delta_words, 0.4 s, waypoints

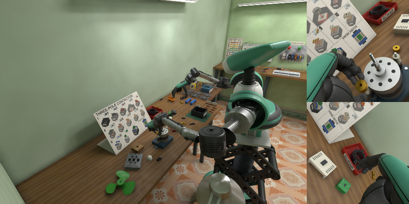R 198 571 1241, 0 100 0, -99 0 12, 88, tips 15 -5 125, 24 98 125, 7 98 126, -10 40 66, -21 39 59. L 4 662 887, 12 98 15, 55 6 -83, 23, tips 13 -27 124, 24 -65 125, 6 -64 126, -10 -43 56, -22 -42 51. Base. Camera 1578, -2 44 90, 100 4 0

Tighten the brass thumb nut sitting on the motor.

R right 0 open 1t500499500m500500500r500500500l500500499 L right 0 tipnear 4 ccw 37 tipright 6 close 1t500500500i500501500m500500500r499500500l500500500 B500500500
